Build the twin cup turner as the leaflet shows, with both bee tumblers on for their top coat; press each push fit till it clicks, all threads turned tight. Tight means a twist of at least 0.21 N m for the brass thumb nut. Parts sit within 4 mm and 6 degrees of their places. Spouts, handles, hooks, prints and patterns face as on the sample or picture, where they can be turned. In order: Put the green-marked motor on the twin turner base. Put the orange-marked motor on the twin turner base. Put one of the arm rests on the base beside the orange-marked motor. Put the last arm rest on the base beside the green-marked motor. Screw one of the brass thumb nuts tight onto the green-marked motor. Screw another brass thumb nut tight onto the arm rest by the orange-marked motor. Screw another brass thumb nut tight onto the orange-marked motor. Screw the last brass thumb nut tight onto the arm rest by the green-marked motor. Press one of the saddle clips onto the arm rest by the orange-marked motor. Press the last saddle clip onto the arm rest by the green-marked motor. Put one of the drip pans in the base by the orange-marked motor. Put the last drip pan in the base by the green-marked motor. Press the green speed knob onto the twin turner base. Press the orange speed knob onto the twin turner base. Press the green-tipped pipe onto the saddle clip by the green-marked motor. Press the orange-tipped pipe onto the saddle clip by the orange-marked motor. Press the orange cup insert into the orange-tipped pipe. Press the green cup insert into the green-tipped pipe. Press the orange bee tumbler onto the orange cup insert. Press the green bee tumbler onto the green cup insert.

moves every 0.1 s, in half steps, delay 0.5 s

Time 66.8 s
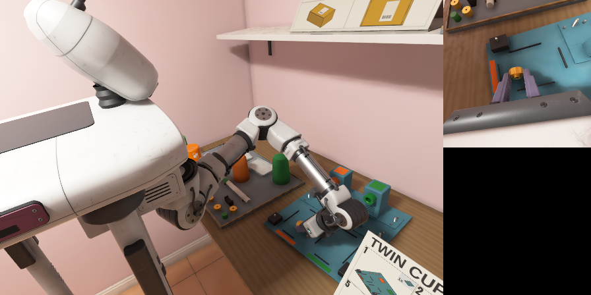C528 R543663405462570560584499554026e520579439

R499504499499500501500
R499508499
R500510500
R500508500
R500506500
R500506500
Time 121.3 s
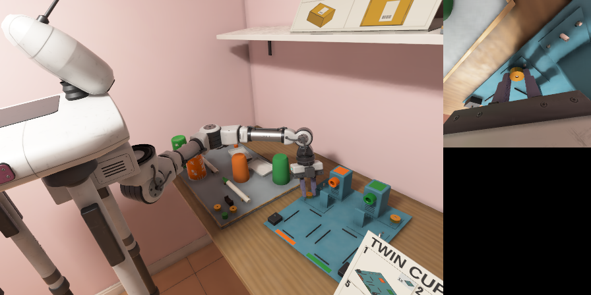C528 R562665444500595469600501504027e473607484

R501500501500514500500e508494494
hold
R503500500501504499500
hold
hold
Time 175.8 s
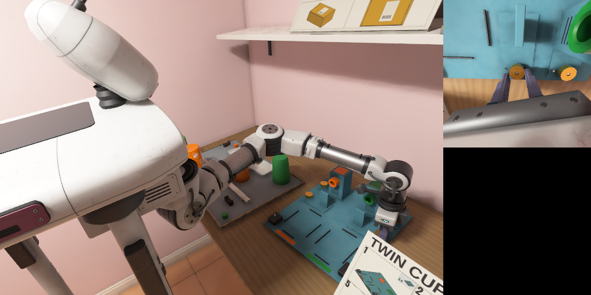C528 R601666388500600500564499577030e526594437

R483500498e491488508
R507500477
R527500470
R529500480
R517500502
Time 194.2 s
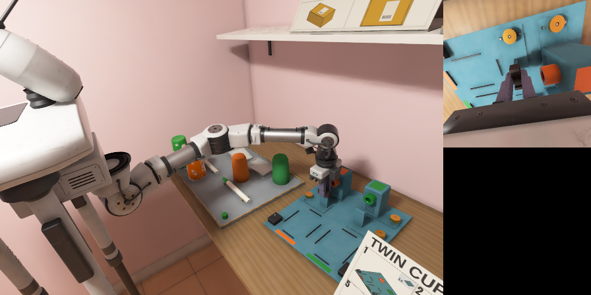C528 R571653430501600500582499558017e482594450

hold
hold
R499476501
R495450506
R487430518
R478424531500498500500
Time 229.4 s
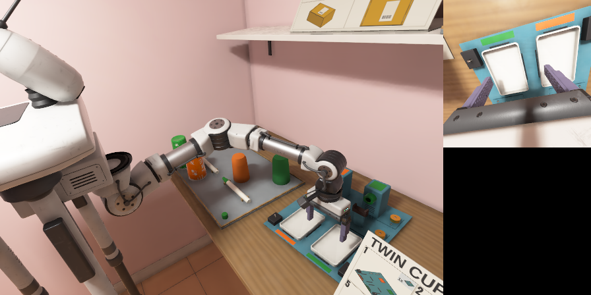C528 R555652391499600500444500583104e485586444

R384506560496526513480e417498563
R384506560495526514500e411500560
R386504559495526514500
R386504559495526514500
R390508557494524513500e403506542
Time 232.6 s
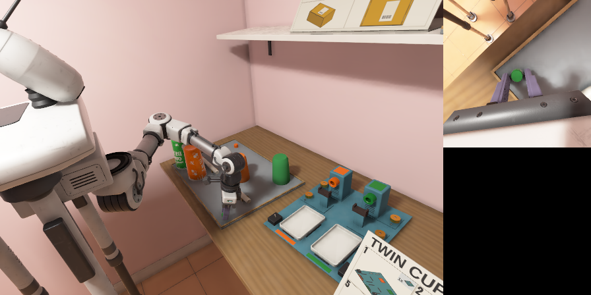C528 R478667432474596499495500600024e424588487

R501478499
R507452495
R519436485
R532434473e533464487
R554442457500498500500
R572456443500496500500
R587474430500492500500
R595488424500488500500e608494451
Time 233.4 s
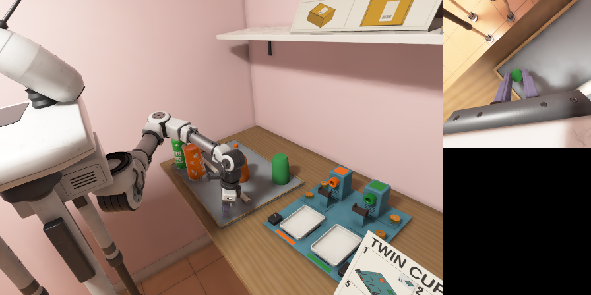C528 R479662432474597499495500600022e424586487

R597496421500486500500e607498443
R597498421500486497500e601506438
R599500422500486497500e595510432
R599500422499486499500e591512425
R600500421500486500500e587514417
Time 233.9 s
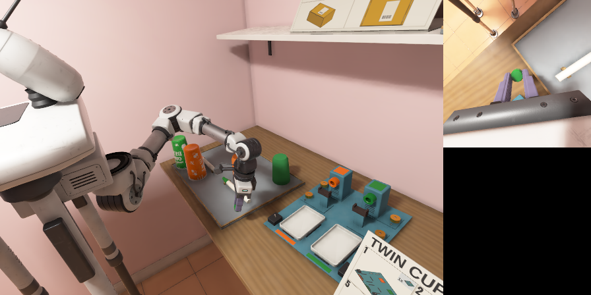C528 R494648419474596498492500600022e442581480

R599502422501486499500e580516413
R600506423500486497500e574518408
R600508423500486497500e568518400
R599514422501488499500e564526389
R596518425501492499500e554528382
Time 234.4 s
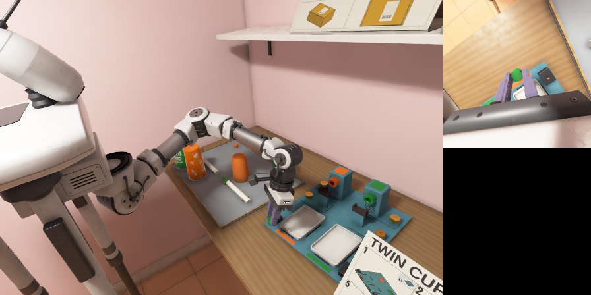C528 R520647397474596494480500598022e470582463

R585524434
R572528446500498497500
R550532465
R531532480
R515522495
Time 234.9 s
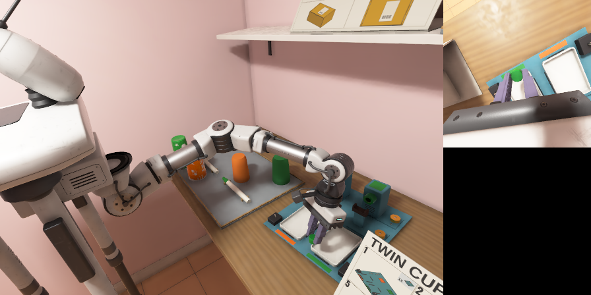C528 R547648376474596492468500595022e489587436

hold
hold
hold
hold
R500504500
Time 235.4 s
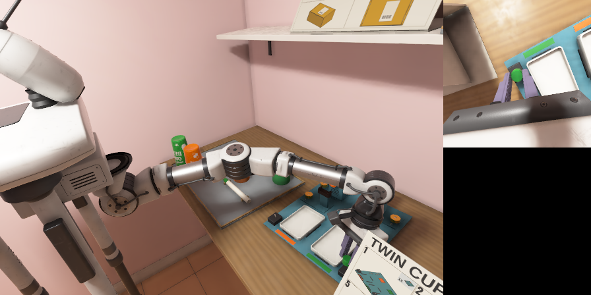C528 R563655363475596491466500594022e497595411

R500508500499500501500
R501510499
R501510499
R500510500
R500510500
R500510500
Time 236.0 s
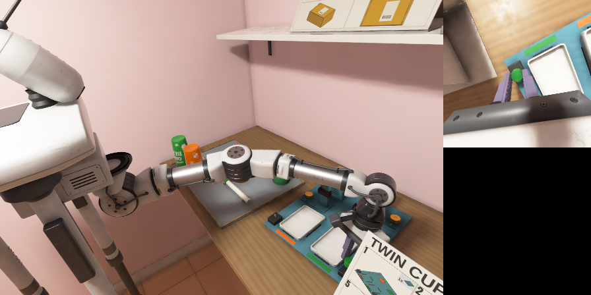C528 R563657363475597491466500594022e498596410

R500510500
R500512500
R500512500
R500512500
R500514500
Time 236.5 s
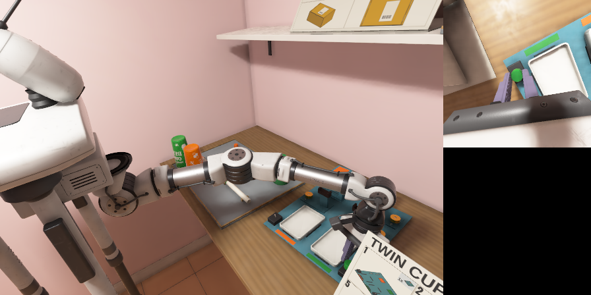C528 R563659363475596491466500594022e498598410

R500518500
R500522500
hold
hold
R500510500e499494501
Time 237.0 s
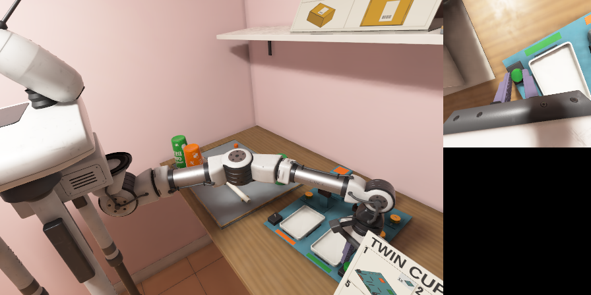C528 R563661363475596490466500594022e498599410

R500502500500500500516
R500500500
hold
hold
hold
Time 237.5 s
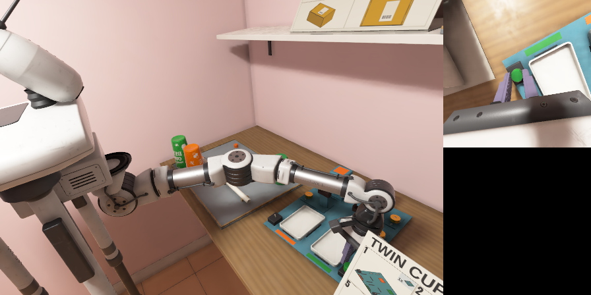C528 R563662363475596490466500594022e498600409

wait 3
R499474501
R496448507
R491426525
R484420545
R473424570500504500500e476448575
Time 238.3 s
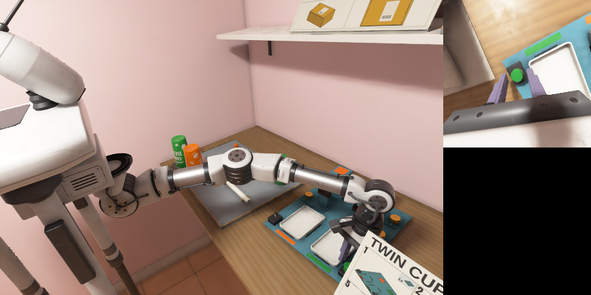C528 R563662363475596490466500594038e498598410

R464436591500510500500e465446590
R458452610501516499500
R456466619501522499500
R456476621503528497500e449474594
R457484623504532498500e444476584
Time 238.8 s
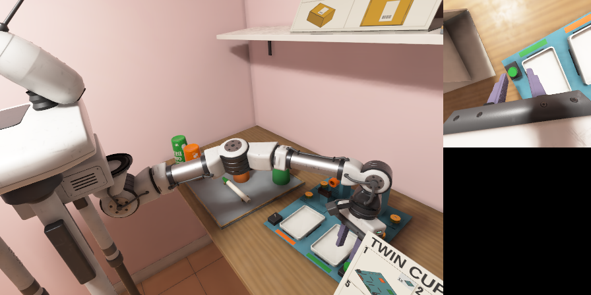C528 R562648368475596490466501594038e496591416

R456488624504534498500e445480577
R456490624503534500500e442484571
R458492626504534501500e439486566
R458494626506534500500e440490562
R459496624506532500500e438492557
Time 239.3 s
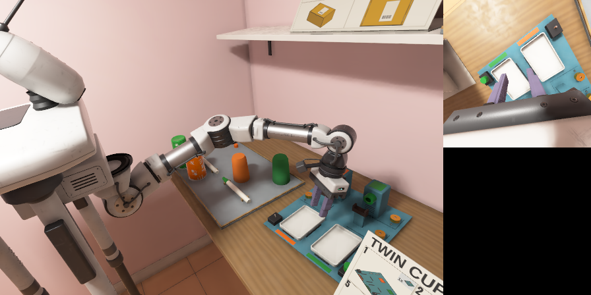C528 R551635396477597495482500598038e485581442

R459498624504532501500e438492552
R459500624506534503500e437494546
R460502625506534503500e440496540
R460506625504534504500e441498536
R460506625506534505500e444500533
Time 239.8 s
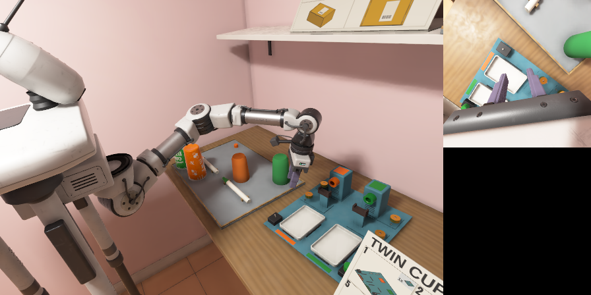C528 R539633430478597506513497599038e468576461

R459508624506534505500e446502530
R459512624506532505500e446504527
R460514625506532505500e452506524
R462516624506534508500e456508520
R462518624506534508500e460510518
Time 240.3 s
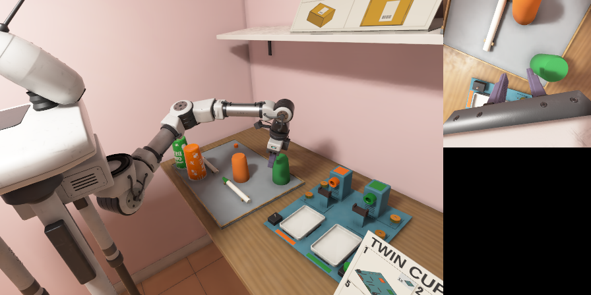C528 R529633464480597517543493590038e451575473

R463522623506532508500e464514516
R463524623506532508500e468516515
R463526623508532509500e475518513
R463528623508532509500e481522512
R464532621508532509500e485524511
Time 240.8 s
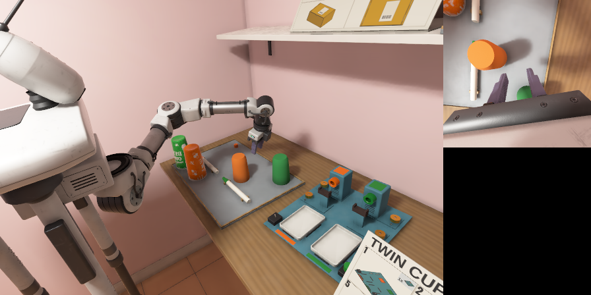C528 R518636498482594527569492572038e438576480

R464534621506528508500
R466534620506524508500
R469536607505516507500
R475534591503510503500
R483530568e520528499
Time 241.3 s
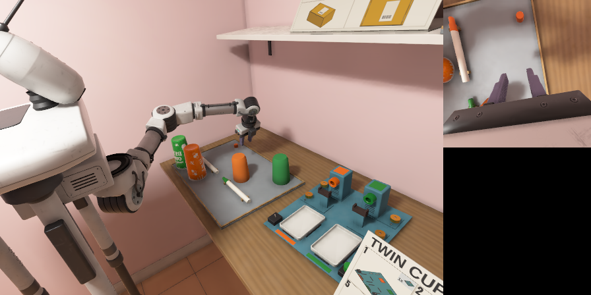C528 R508643531484591538587495549038e430581484

R488524546501502501500
R497512521
hold
hold
hold
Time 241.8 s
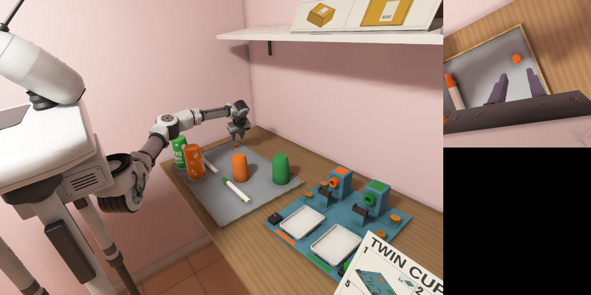C528 R499652561485589544595500531038e431592486

hold
hold
R503500500
hold
hold
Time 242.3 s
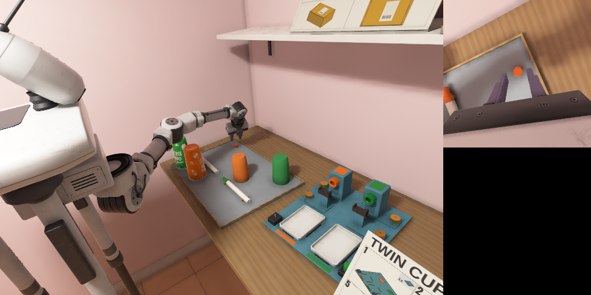C528 R497655567485588545595501531038e434594486

hold
R497518503e497502500
R495534506500500497500
R495542509
R496542507
R499532504
R500520503
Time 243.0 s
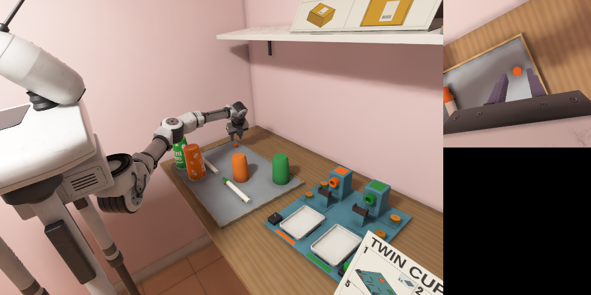C528 R498655567485588545595500531038e435594485

R499510501
R500504500
hold
R500500500500500500462
hold
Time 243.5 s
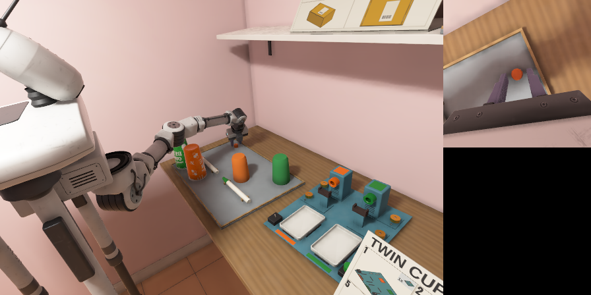C528 R496665568486589544595499531038e435599486

hold
hold
hold
hold
hold
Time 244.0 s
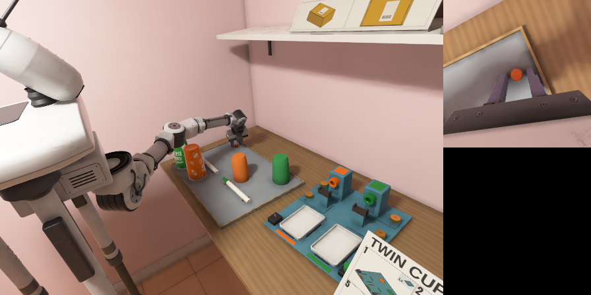C528 R496666569486588545595499531038e435600486

hold
R501476499
R502450491
R507432477e486454501
R512432460e482444500
R518440435
R525452412
R531470393499498501500
